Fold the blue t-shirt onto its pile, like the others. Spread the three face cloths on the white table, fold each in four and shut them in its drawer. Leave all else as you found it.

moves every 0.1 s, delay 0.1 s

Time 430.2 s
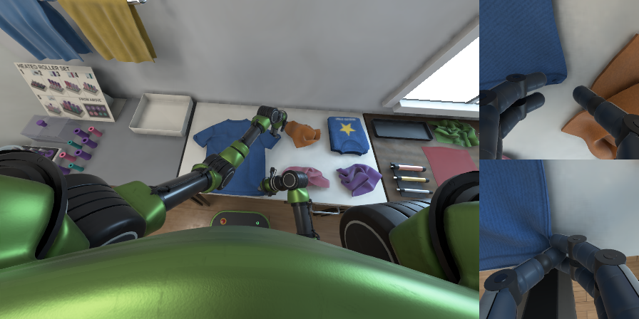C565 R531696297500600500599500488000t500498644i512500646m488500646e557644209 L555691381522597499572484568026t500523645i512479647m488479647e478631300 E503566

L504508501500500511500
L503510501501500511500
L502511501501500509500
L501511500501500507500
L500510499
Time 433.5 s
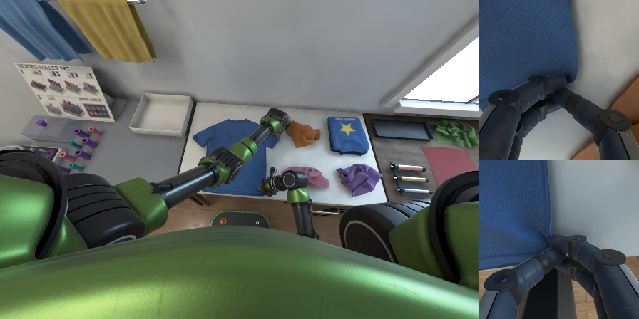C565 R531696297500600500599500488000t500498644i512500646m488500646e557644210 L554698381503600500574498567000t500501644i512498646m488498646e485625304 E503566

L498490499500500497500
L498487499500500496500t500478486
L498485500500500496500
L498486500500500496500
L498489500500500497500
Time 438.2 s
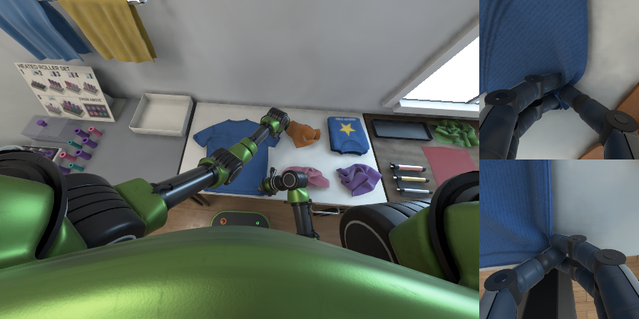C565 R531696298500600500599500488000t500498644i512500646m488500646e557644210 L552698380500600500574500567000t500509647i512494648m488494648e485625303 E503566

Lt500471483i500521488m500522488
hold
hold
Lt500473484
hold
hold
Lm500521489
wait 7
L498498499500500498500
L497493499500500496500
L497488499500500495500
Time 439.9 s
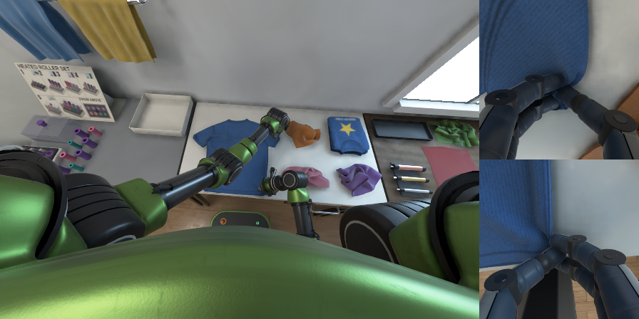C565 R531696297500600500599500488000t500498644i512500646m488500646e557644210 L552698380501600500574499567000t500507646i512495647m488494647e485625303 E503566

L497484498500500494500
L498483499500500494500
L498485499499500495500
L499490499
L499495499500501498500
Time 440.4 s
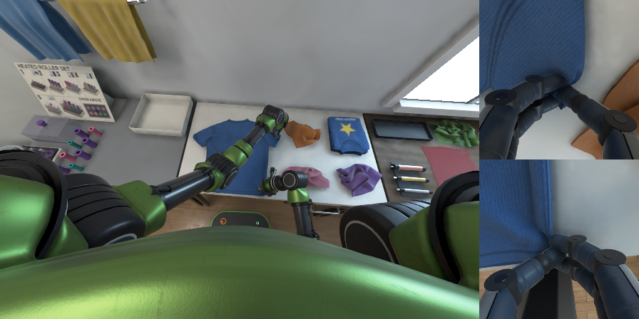C565 R531696297500600500599500488000t500498644i512500646m488500646e557644210 L552691380509600500573493568000t500507646i512495647m488494647e481630300 E503566

L499499499
hold
hold
hold
R499499499 L499497499
R499497499500500499500 L499495499500499499500
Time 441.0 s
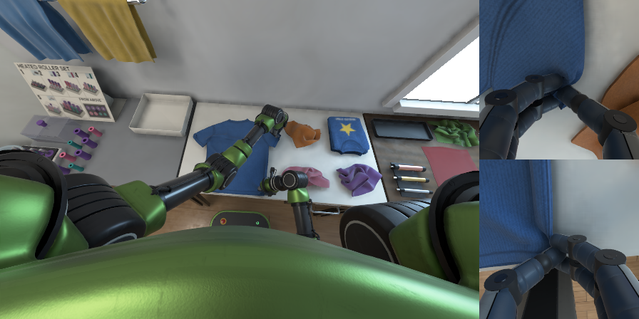C565 R531696297500600500599500488000t500498644i512500646m488500646e557644209 L552691380510599500574493567000t500507646i512495647m488494647e480630300 E503566

R499495499 L498492499
R498494499500500498500 L497489500500499498500
R497493499500500498500 L496486500500499497500
R496491500500500497500 L494484500499499496500
R495490500500500497500 L490482500499498495500
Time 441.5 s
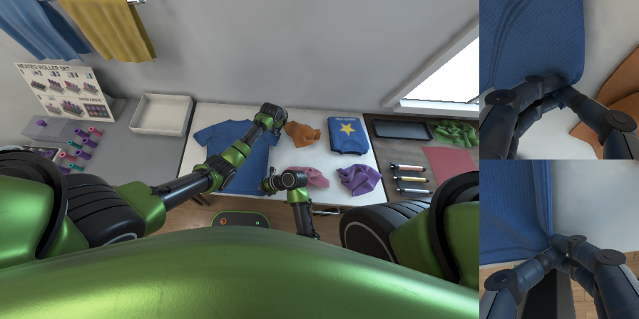C565 R531694297502600500599498488000t500498644i512500646m488500646e558644210 L551687380513599500573490568000t500507646i512495647m488494647e479631299 E503566

R493489500500500496500 L486481500499498494500
R491489499500500495500 L482481500499498494500
R489488499500500494500 L478481500499497493500
R488489499499500494500 L475483500499497492500
R486490500499500494500 L472485501499497492500
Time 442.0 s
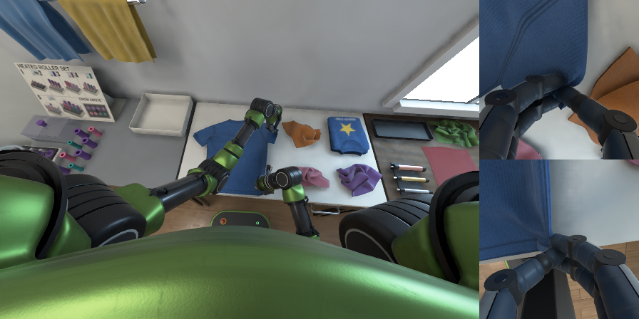C565 R528689297510600500599490488000t500498644i512500646m488500646e563645213 L544678380523597499569485571000t500506646i512495647m488494647e473635297 E503566

R485491500500500494500 L469488502499497491500
R483492500500500494500 L467490502498497491500
R482493500500500494500 L465493501498496491500
R482494500500500494500 L464495502498497491500
R482496500500500493500 L463499501498497490500
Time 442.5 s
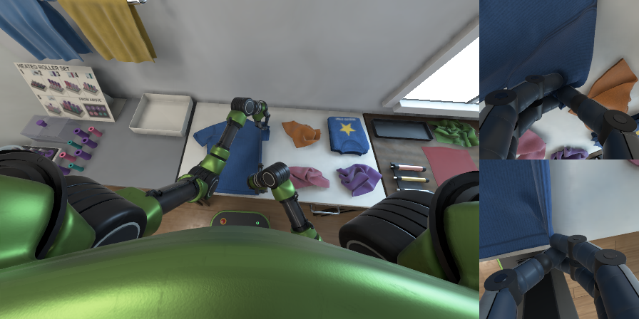C565 R521686298519598499597481488000t500498644i512500646m488500646e567647221 L530674381536593498562477575000t500506646i512495647m488494647e463640293 E503566

R482498500500500493500 L463501502498497490500
R482500499499500493500 L463504502498496490500
R482501499499500494500 L463506502498497491500
R483502500500500494500 L464509501498497491500
R483504500500500494500 L466512501498497491500
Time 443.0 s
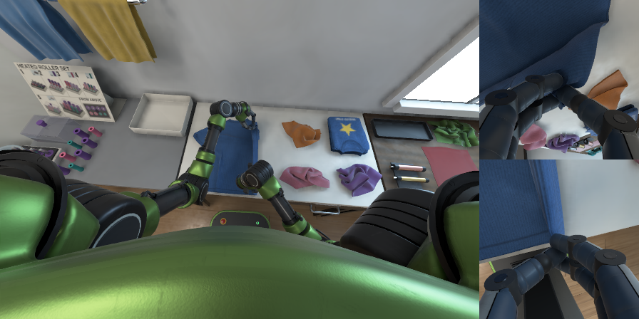C565 R513685298530595498595470489000t500498644i512500646m488500646e566650232 L514675383550586498554470579000t500506646i512495647m488494647e454644288 E503566

R484505500500500494500 L468515501497497491500
R485506499500500494500 L470517501497497491500
R487507500500500494500 L473518501498497492500
R488509499500500494500 L476520501498498493500
R490510499500500495500 L480520501498498493500
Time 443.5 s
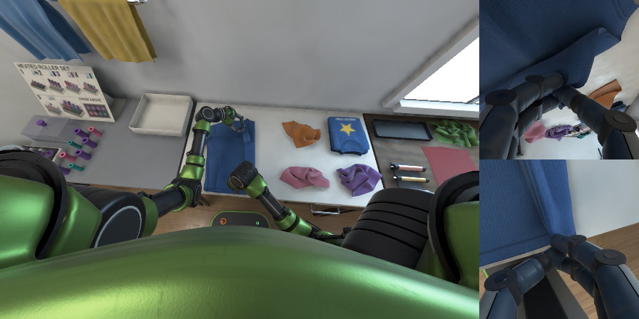C565 R507688298539592498591461489000t500498644i512499646m488500646e562651239 L500682383562579497546467582000t500506646i512495647m488494647e448646285 E503566

R492510499500500496500 L483520501498498494500
R495509500500500497500 L488519500499498495500
R497509500500500497500 L492518499499499496500
R498508499 L495515499499499497500
R498507499500500498500 L497513499499499497500
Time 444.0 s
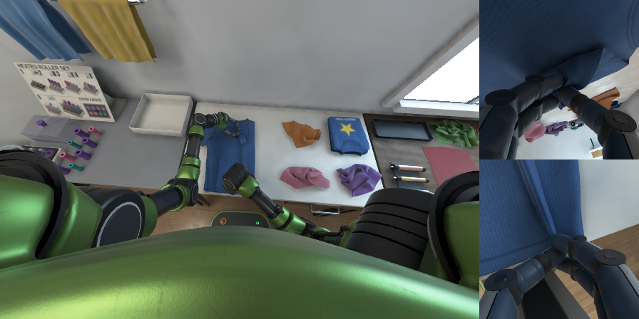C565 R504692298545589498589455489000t500498644i512499646m488500646e559652243 L494691384569573497541465584000t500506646i512495647m488494647e445646285 E503566

R499505499 L498509499
R500503499500500499500 L499507499
R500502499
hold
hold
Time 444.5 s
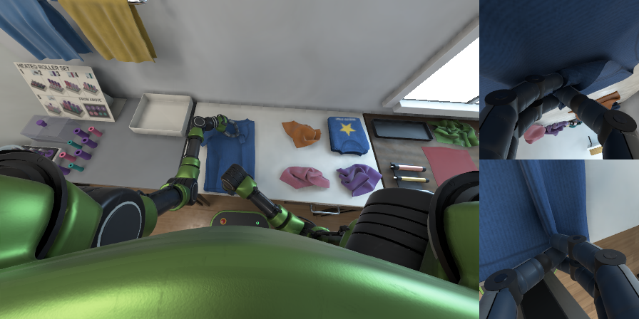C565 R504695298547588498588453489000t500498644i512499646m488500646e559652243 L493695384570571497540465585000t500506646i512495647m488494647e445646286 E503566

hold
hold
hold
R501499499 L502499499
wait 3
L498497500
L496495500
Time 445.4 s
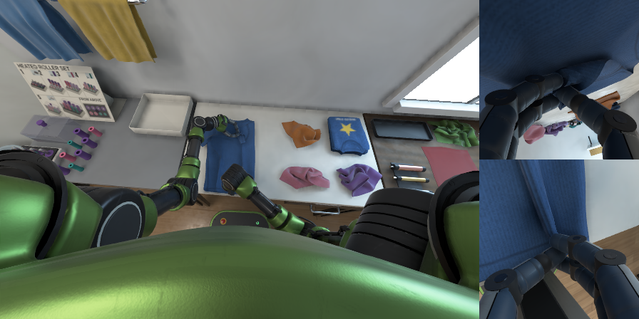C565 R504694298547588498588453489000t500498644i512499646m488500646e559652243 L494695384570571497540465585000t500506646i512495647m488494647e445646286 E503566

L494493500
L492493500
L491494500
L491497500
L492501499
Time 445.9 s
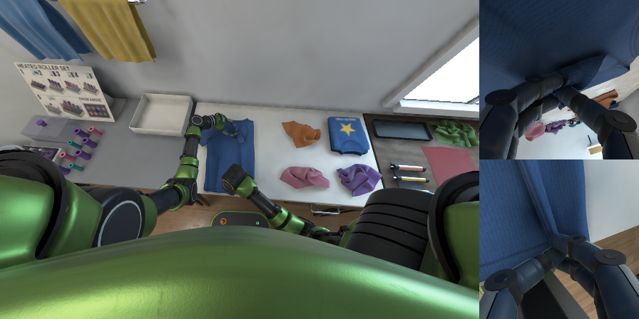C565 R504694298547588498588453489000t500498644i512499646m488500646e559652243 L490692384570571497540465585000t500506646i512495647m488494647e444646286 E503566

L492505498
L493506498
L495506498
L498504499
hold
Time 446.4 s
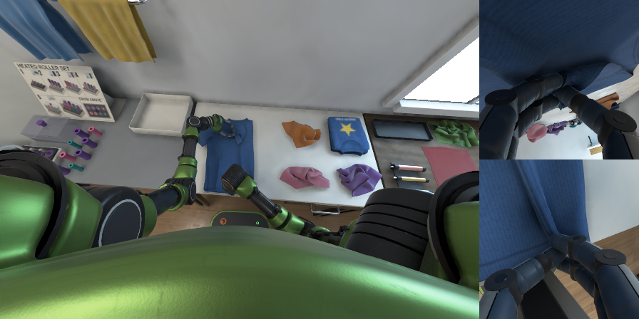C565 R504694298547588498588453489000t500498644i512499646m488500646e559652243 L487695384570571497540465585000t500506646i512495647m488494647e443646286 E503566

L500500499
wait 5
Rt500518489i500484491m500484491 Lt500476486i500518490m500519490
Rt500506495i500497496m500497496 Lt500489493i500507495m500507495
Rt500489501i500512500m500512500 Lt500507498i500492499m500493499
Rt500482502i500514500m500513500 Lt500514500i500486500m500487500
Ri500515501m500515502 Lt500516501i500485501m500486501
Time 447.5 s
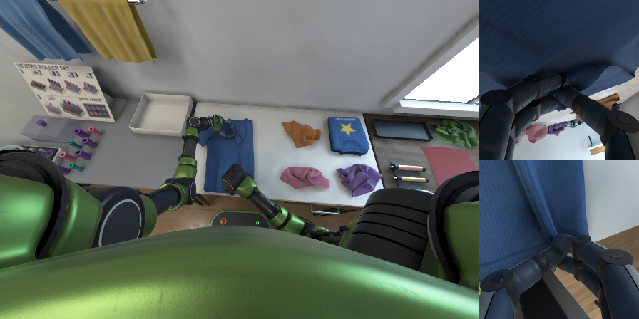C565 R504694298547588498588453489000t500494643i512505645m488505645e559652243 L487695384570571497540465585000t500509644i512492646m488491646e443646286 E503566

Ri500512501m500511501 Lt500510501i500490501m500490501
Lt500503500i500496500m500496500
Ri500503500
Ri500501500m500502500 Lm500501500
hold
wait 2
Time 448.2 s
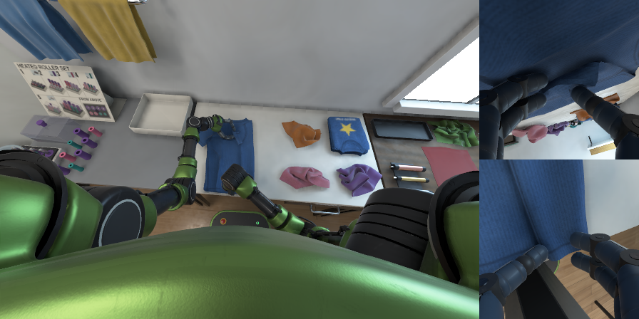C565 R504694298547588498588453489022t500480646i512519647m488519646e559652243 L487695384570571497540465585023t500521645i512481646m488481647e443646286 E503566

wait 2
R500497499 L499496499
R500493499 L498493499i500499501
R499489499500500501500 L496489499500500501500
R498486499 L493486499500500502500
R497484500500500502500 L489483499500500503500i500501500
R494483500500500503500 L485482499501500505500
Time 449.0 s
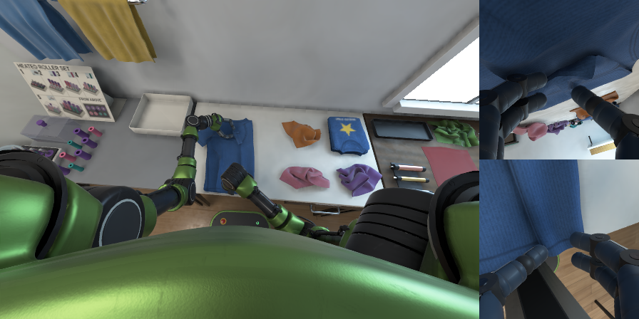C565 R503691298546589498588454489022t500480646i512519647m488519646e558652244 L486692384569572497540465585024t500521645i512480647m488481647e443646285 E503566

R490484501500500505500 L480482498502503509500
R485485501500499507500 L476482498504506513500
R478487502500499509500 L471483499505508516500
R471488502500499510500 L466485499506509517500
R465489502500499510500 L462487498506510518500
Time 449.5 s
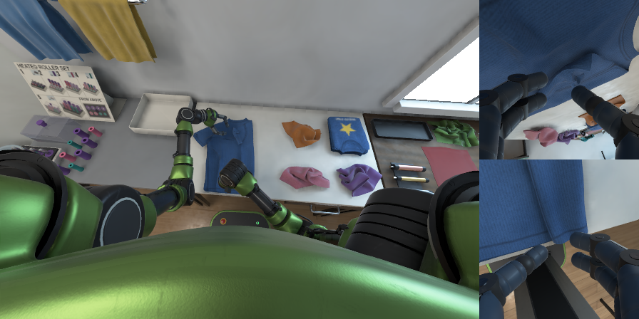C565 R498684299538592498592462490022t500480646i512519647m488519646e556652246 L476684384558582497550468581023t500521645i512480647m488481647e441646285 E503566

R462491502500499510500 L461489498506510518500
R461493503500498510500 L462491498505510518500
R462495503500499510500 L463493498505509518500
R464498503500499510500 L466496498504510516500
R466501503500499510500 L467500497503511514500
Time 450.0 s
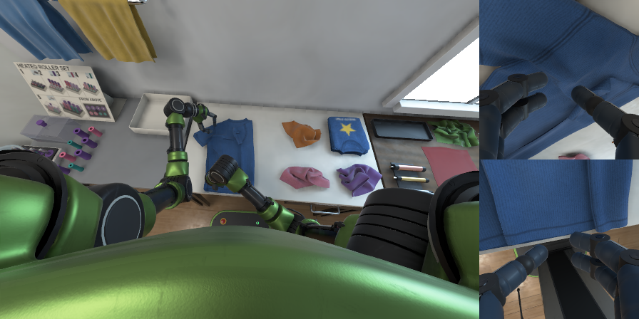C565 R481681301524597499597476492022t500480646i512519647m488519646e549652251 L458680383532595498569478569023t500521645i512480647m488481647e439645287 E503566

R468505503501498509500 L468504497502512512500
R468508503501498509500 L469507497502512511500
R469511502501498509500 L471509497502512511500
R470512502500499509500 L473511497502512511500
R474513502500499508500 L477511497502510510500
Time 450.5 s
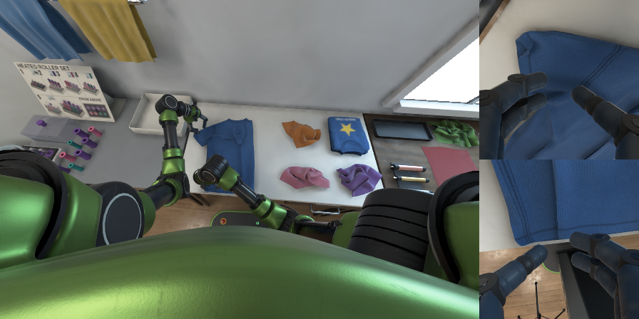C565 R465683302510599500599490494022t500480646i512519647m488519646e544651254 L443683382513599498583490555023t500521645i512480647m488481647e437644290 E503566

R478512502500499507500 L480511498502508508500
R483509501 L486509498501506506500
R488507500501500504500 L490506498501505504500
hold
R499502499
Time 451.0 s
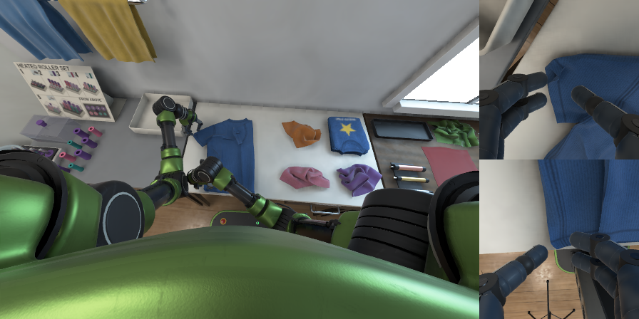C565 R455689303501600500600499495022t500480646i512519647m488519646e541651255 L434688382501600500590499543023t500521645i512480647m488481647e436644290 E503566

L500500499500500501500
hold
L501499499
Rt500498500i500502500m500502500 L501499499t500501500i500499499m500498500
R501500499 L501500499500497500500
R501502499 L501503500500493500500
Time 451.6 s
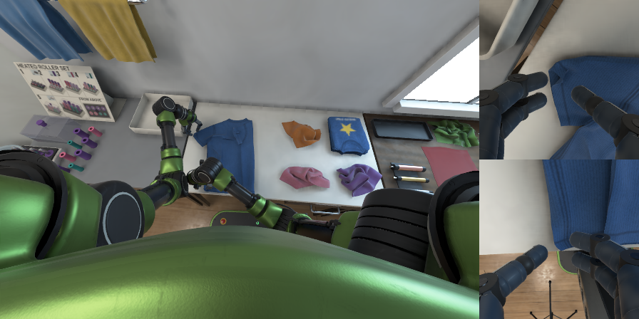C565 R454689304500600500600500495023t500480646i512519647m488520646e542651255 L433688382500600500590500543023t500521645i512480647m488480647e436644290 E503566

R501505499 L501506500500488500500i500499500
R502507499 L501508501500485500500
R502508499 L500509501500483500500
R502509499 L500510501501482500500
R501509499 L501511500501484500500
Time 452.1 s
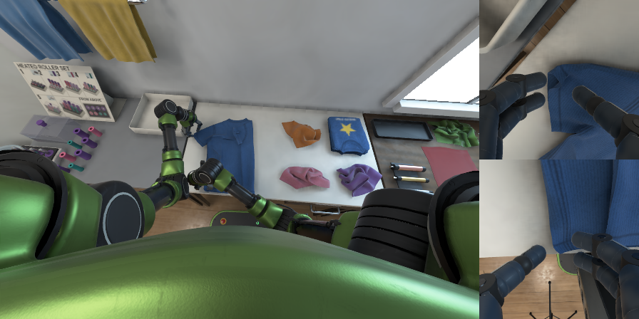C565 R454692303500600500600500495026t500478646i512521647m488521647e542651255 L433691382500600500581500558025t500522645i512479646m488479647e436645288 E503566

R501510499 L501511499500488501500
R501511499 L501510499
R501512499 L500510499
R501510500 L500508499501499500500
R500507500 L500506499
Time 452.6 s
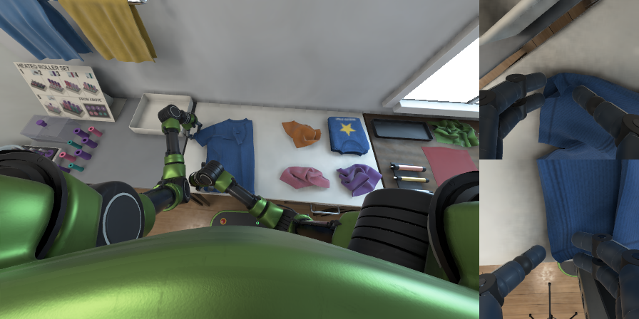C565 R454697303500600500600500495026t500478646i512521647m488521647e543651254 L433696382500600499571501571026t500522645i512479646m488479647e437646285 E503566

L501503499
hold
hold
R501501499
Rt500504500i500496500m500497500 Lt500497500i500503500m500505500
R502501499t500505500m500496500 L501500500t500496500i500504500
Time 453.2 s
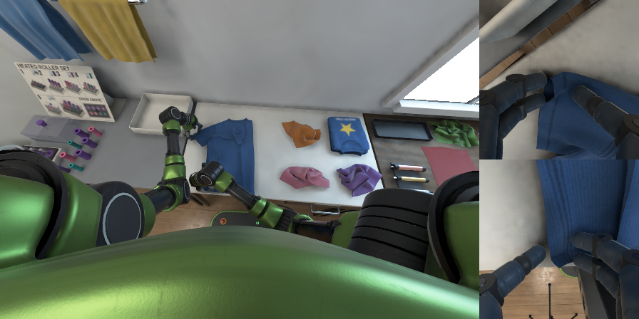C565 R454698304500600500600500495026t500478646i512521646m488521646e543651255 L433698382500600500570500571025t500522645i512479646m488479647e437646285 E503566

R503501499t500505500i500496500 L502500501t500496500i500504500m500505500
R504501499t500505500i500496501m500496501 L502500501t500496500i500504500m500506499
R504501499t500505500i500496501m500496501 L503500501t500496501i500504501m500505500
R504501498t500505500i500495500m500496500 L503500501t500496500i500504500m500505500
R504502498t500505500i500494500m500495500 L503500502t500496500i500505500m500505500
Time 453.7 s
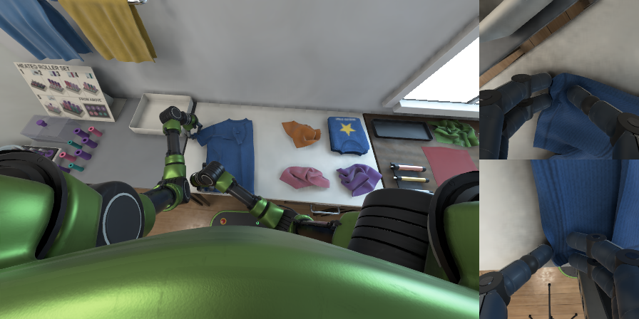C565 R455698304500600500600500495013t500485646i512515647m488516647e544651254 L433698383500600500570500571013t500516645i512484647m488486646e437646286 E503566

R504502499t500505500i500494500m500495500 L502500502t500495500i500506500m500505500
R504501499t500505500i500495500 L502500501i500505500m500505500
Rt500506500i500495500m500496501 L502500501t500496501i500506500m500505500
Rt500506500i500495500m500496501 Lt500496501i500506500m500506500
Rt500506499i500495500m500495500 Lt500495500i500506500m500506500
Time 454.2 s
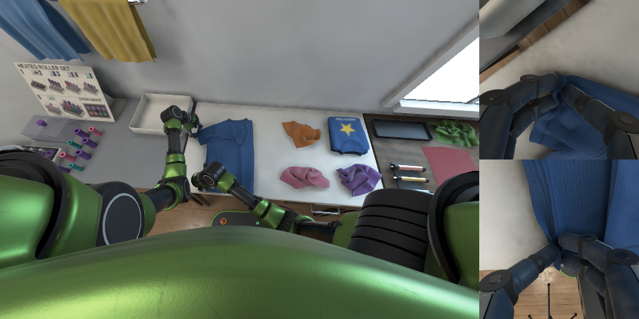C565 R456698304500600500600500495000t500492646i512508647m488509646e544651254 L434698384500600500570500571001t500510645i512491647m488493647e437645286 E503566

Rt500503499i500494500m500494500 Lt500498499i500507499m500507499
Ri500498499m500493499 L500501499t500493497i500506497m500507497
Rt500509496i500494497m500495498 Lt500483492i500514493m500514493
Rt500519491i500487494m500488494 Lt500475486i500519489m500520489
Rt500527484i500480490m500482490 Lt500473484i500521489m500521488
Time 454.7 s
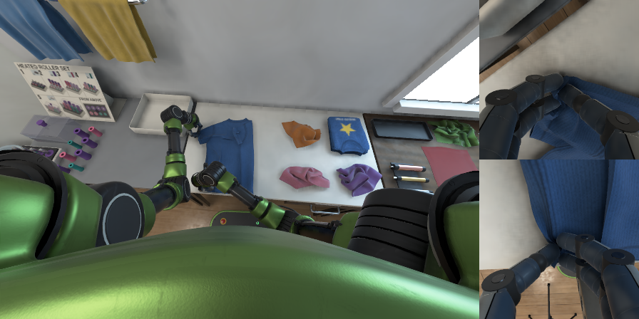C565 R456698304500600500600500495000t500493647i512506647m488506647e544651254 L434698384500600500570500571000t500508646i512495647m488495648e437645287 E503566

Rt500528483i500479489m500480489
hold
hold
R502499499 L501496500500500501500
R502496499500500501500 L502491500500500502500
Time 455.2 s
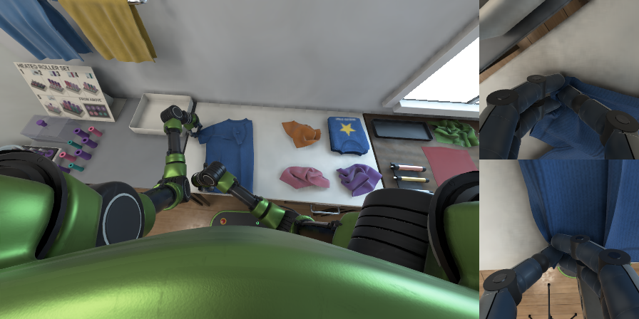C565 R456698304500600500600500495000t500495646i512501645m488506646e545651254 L434698384500600500570500571000t500507645i512497647m488496647e438645286 E503566

R502493499500500503500 L502486501500500504500
R501490498 L502484501500500504500
R501490498500500503500 L502484501500500504500
R501491498500500503500 L502486501500500504500
R501495499
